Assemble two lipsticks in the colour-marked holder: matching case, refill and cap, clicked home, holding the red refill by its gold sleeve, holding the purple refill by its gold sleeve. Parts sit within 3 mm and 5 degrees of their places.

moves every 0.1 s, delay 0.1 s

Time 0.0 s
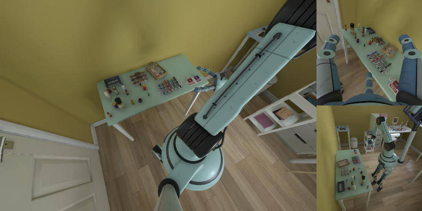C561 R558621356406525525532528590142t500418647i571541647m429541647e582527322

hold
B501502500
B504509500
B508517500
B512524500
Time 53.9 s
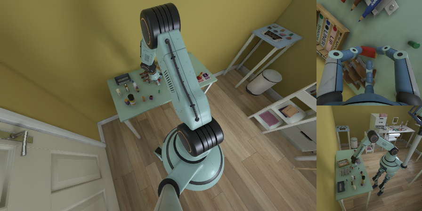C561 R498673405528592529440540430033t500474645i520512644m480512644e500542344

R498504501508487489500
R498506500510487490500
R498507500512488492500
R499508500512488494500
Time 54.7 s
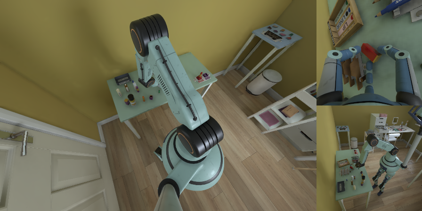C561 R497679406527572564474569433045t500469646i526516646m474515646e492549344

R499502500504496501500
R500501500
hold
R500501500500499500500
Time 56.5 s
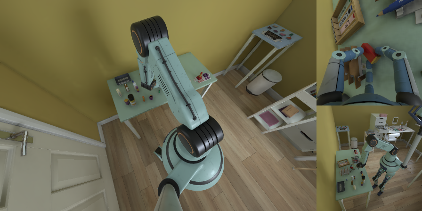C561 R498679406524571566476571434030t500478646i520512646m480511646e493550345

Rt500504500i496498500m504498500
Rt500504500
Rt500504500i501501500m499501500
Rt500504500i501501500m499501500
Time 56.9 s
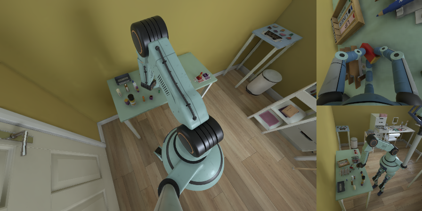C561 R498679406524571566476571434024t500483646i519510647m481510647e493550345

Rt500504500
Rt500501499i496498499m504498499
Rt500504498i492496497m508496497
Ri492496497
Rt500505498i492496497m508496497
Rt500505497i491495496m509496496
Rt500506497i490495495m510495495
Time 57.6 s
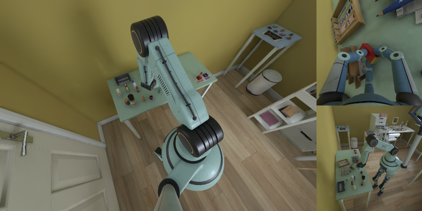C561 R498679406524571567476571434020t500487645i518509646m482509646e493550345

Ri489495495m511495495
hold
R500499500
R500491500499500500500
R500482500497501499500
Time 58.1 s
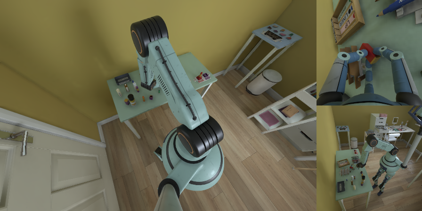C561 R498677406524571566476570433018t500488644i518508646m482508646e493548344

R501481499492501499500i489496495m511496495
R500485499487501499500t500503499i488497495m512496495
R500490500484501499500
R500493500482501499500t500502499
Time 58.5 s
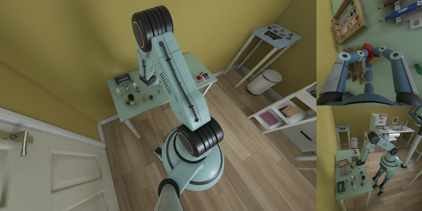C561 R498671405526579556476561425017t500489644i518508646m482508646e497540341

R500495499481502500500m512497495
R500496499480502502500
R499498499480502504500
R499499499481502505500
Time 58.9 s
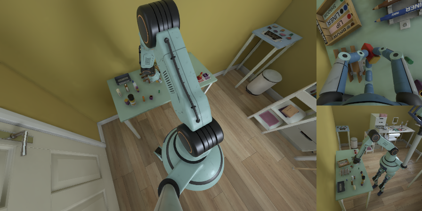C561 R498669405526591531473538412018t500489644i518508646m482508646e502539342

R499499498482503506500
R500499498482503507500i487497495
R500500498482502509500m513497495
R500500499484502511500
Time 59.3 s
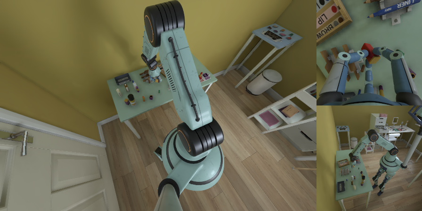C561 R498669404518598505467511406018t500489644i518508646m482508646e506542347

R500501499485502512500
R500500499485501512500t500501500
R501500499485501513500
R501500500486501513500
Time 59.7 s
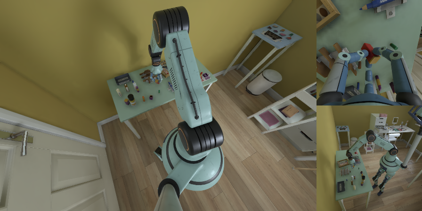C561 R497669403501598482466484408018t500488645i517508646m482508646e513548353

R501501500485500511500
R500502499483500508500
R500502499482500507500
R500502500483500506500i486497494
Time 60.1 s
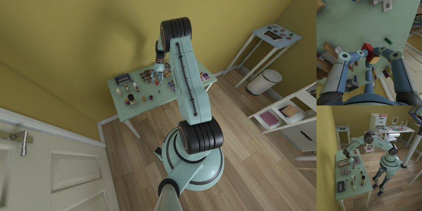C561 R497669402487590459469457415018t500488645i518508646m482508646e517561360

R501502499485500505500
R500503499486500505500m514498494
R500503499489500504500i487498494
R500503499493501502500
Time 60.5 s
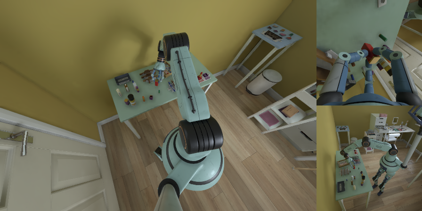C561 R497670401481578441474438426018t500488645i517508646m482508646e520576365

R500504500496501501500
R500506500497500501500
R500505500t500501500
R500502500
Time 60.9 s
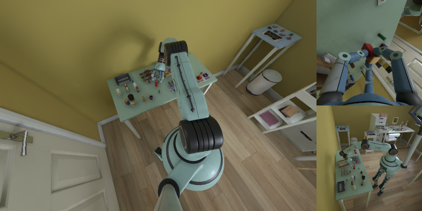C561 R496672401479574436474433431018t500488645i518508646m482509646e520582366

hold
Rt500500499
hold
hold
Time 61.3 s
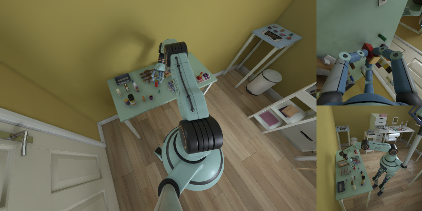C561 R496672401479574436474433431018t500488645i518508646m482509646e520582366

R500501500504500499500
R500503499508500498500
R499503499511500497500i486498494
R499504499512500496500
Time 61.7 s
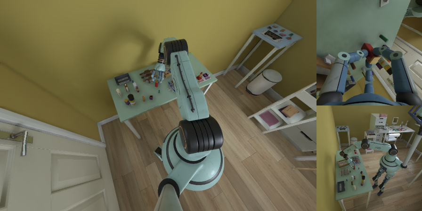C561 R496673400480579442473439426018t500488644i517508646m482509646e519574364

R499503499511500496500
R500502499508500497500
R501501500505500498500i486499494
Ri490498496m510498496
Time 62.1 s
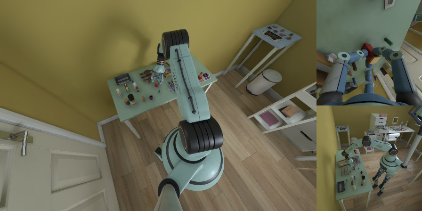C561 R497675401484587454470451418018t500488644i517508646m482509646e517565362

Ri496500499m504499499
Rt500499500i501500500m499501500
Rt500496500i503502500m497502500
Rt500494500i504502500m496503500
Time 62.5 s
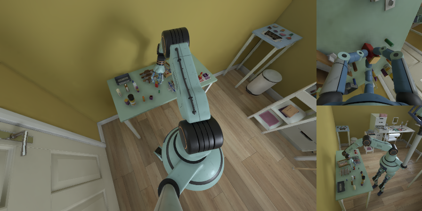C561 R497675401485588455470452417022t500486644i519509646m480509646e517565361

Rt500490501i506505500m494505500
Rt500491501i503503500m497503500
Rt500493501i501502500m499501500
Rt500496501
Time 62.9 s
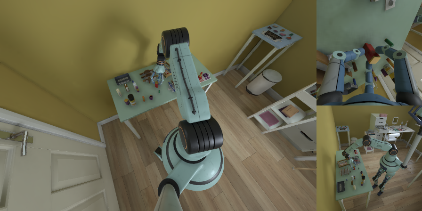C561 R497675401485588455470452418037t500475646i524513646m476513646e517565361

Rm501500500
Ri499500501
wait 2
R499500499504500499500
R498499498508499498500
R498498496511499496500
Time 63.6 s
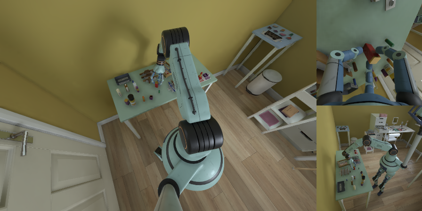C561 R496675400486590460470457415036t500474646i523513647m477513646e516561360

R498498495514499495500
R498498494516499494500
R498497493517499494500
R498498494517500494500
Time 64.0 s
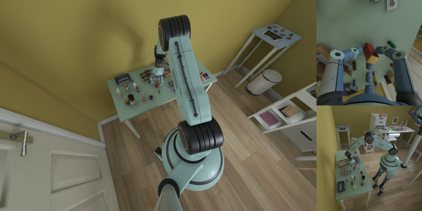C561 R496674399493597478469477408036t500474646i523513647m477513646e513548352

R498499495515500495500
R498499496511499496500
R499499498507499497500
R499499499504500499500
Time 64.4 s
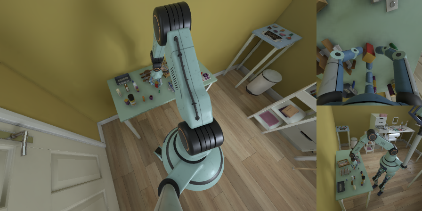C561 R495673397500600499468499405036t500474646i523513647m477513646e510541347

R500500500
hold
hold
hold
Rt500504501i495497500m503498501
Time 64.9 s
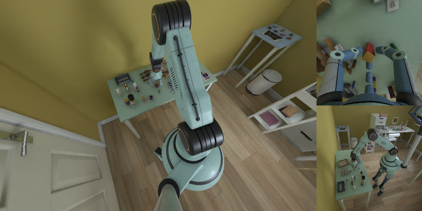C561 R495673397500600500468500405036t500474646i523513647m477513646e510541347

hold
Rt500505500i495497499m504498500
Rt500506500i495497500m505497500
Rt500506500i495497500m505497500
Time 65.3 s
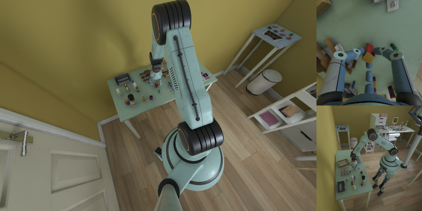C561 R495673397500600500468500405026t500479647i517510647m481511647e510541347

Rt500501499i498499499m502499499
Rt500506497i491495495m510495495
Rt500512494i483491490m517491490
Rt500516492i479489487m521489488
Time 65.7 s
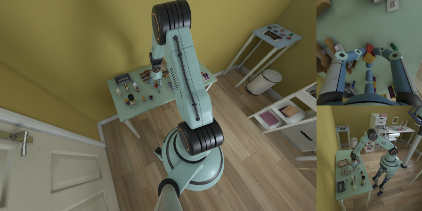C561 R495673397500600500468500405021t500482646i516509646m483510646e510541347

hold
Rt500514493
hold
hold
R500490500
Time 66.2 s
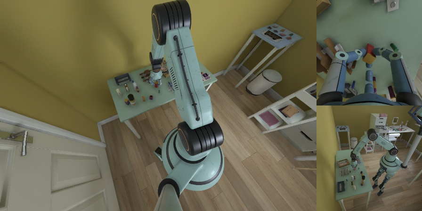C561 R495673397500600500468500405021t500483646i516508646m483510646e510541347

R501479500
R504467500501500500500
R508460501502501500500
R517456503505503501500
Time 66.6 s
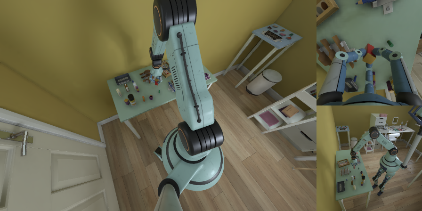C561 R497660398499600502468502405021t500483646i516508646m483510646e512532340

R526458504507505502500
R536463507509507502500
R543471509511509502500t500513494i479491488m521491489
R548479510512511501500
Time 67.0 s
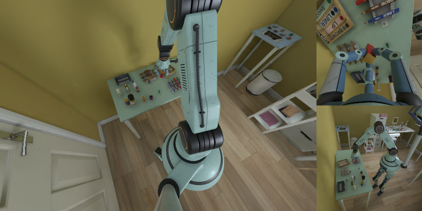C561 R514643402497598518456515412021t500483646i516509646m483510646e521520330

R550486510511512501500
R551492511510512501500
R553496512508513500500
R554498512505513499500
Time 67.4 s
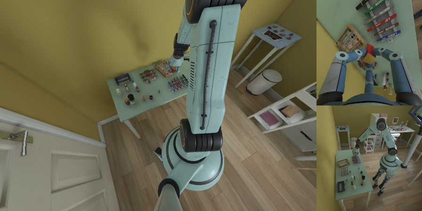C561 R537640408500595532440525424021t500483646i516509646m483510646e530517327

R553499512503513499500
R552500512499513500500
R553500513496514501500
R554501514493514501500
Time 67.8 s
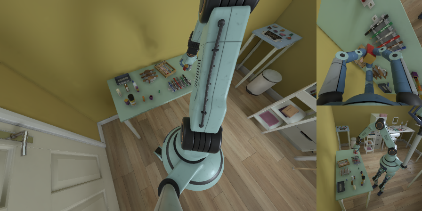C561 R560639413505596528426523437021t500483646i516509646m483510646e539520332

R554502514490513502500
R554504514488512502500
R551506513487511503500
R545508511488509503500
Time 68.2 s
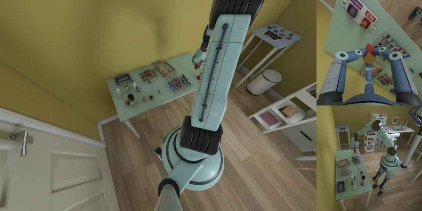C561 R580641418505599511416510447021t500483646i516509646m483510646e551531342

R537511509490507503500
R524514507493505502500t500512494i478491488
R513515504496503501500
R505512502
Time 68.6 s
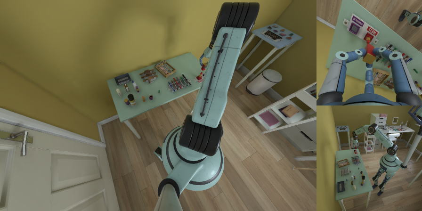C561 R592648421501600499412501453021t500483646i516509646m483510646e560544350

R501508500
R500504500
R500502500i478492487m522492488
hold
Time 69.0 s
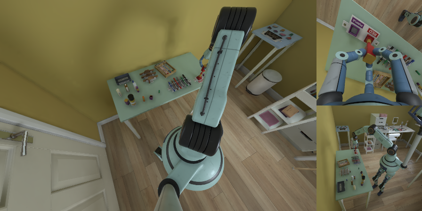C561 R592649421502600500412501453021t500483645i516509646m483510646e560545351

hold
hold
R500504501500500501500
R500508501
R500511501499499501500
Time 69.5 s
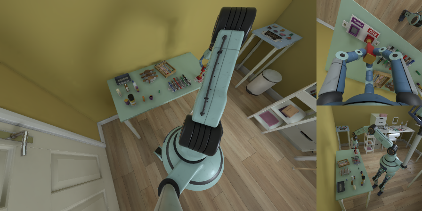C561 R592651421501600499412501453021t500483645i516509646m483510646e561546351

R500513500
R500520500
R500524500
R500522501
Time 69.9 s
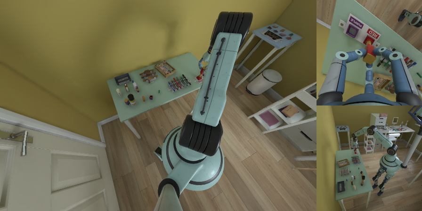C561 R592658421500600499412500452021t500483645i516509646m483510646e562551354

R500518500
R500515500
R499512500
R500508500
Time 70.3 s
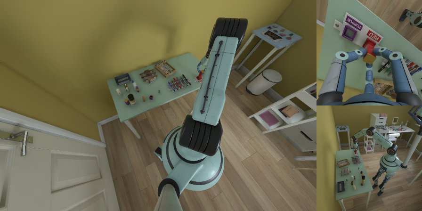C561 R592665421500600499412500452021t500483645i516509646m483510646e563554355

R500507499
hold
Rt500510496m522492489
hold
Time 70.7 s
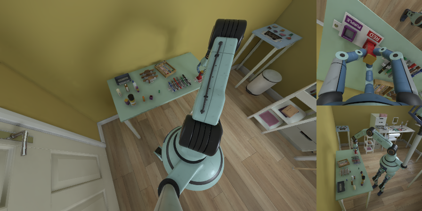C561 R592666422501600499412500452020t500484645i516510645m483510646e563555356

hold
R499500499
R499495499
R500494500
R500494500
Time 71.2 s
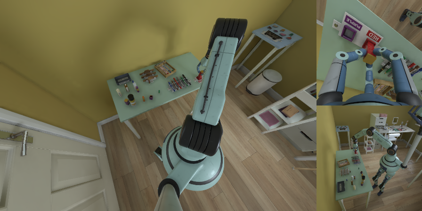C561 R592664421500600499412500452021t500483646i516510645m483510646e562554355

R500497500
hold
hold
R500504500
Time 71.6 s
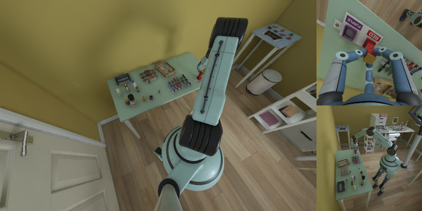C561 R592664421500600499412500452021t500483646i516510645m483510646e562553355

R500507500t500508497i483494492m517494492
R500505500t500503499i494498498m506498498
Rt500499500i501500500m499500500
Rt500497500i502501500m497502500
Rt500495500i504502500m496502500
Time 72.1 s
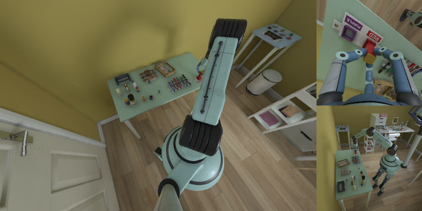C561 R592665421500600499412500452024t500482646i517510646m481511646e563554355

R500501500t500489500i508505500m493505500
Rt500491500i507504500m495503500
Ri504502500
hold
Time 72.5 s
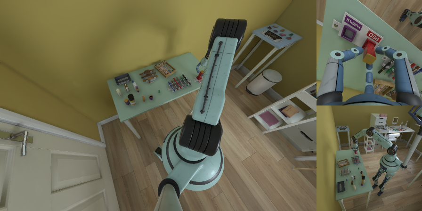C561 R592666421500600499412500452042t500471646i525514646m475515646e563554355

hold
R500490500
R498480499501501500500
R490474494503502499500
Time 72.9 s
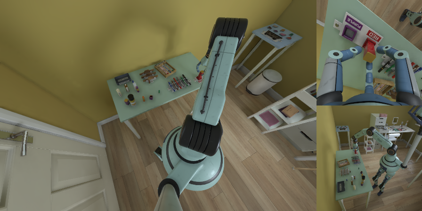C561 R591660421501600500412501453042t500471646i525514646m475515646e562551354

R480474489504503499500
R467481483507504498500
R457491478509506498500
R451497475509507499500
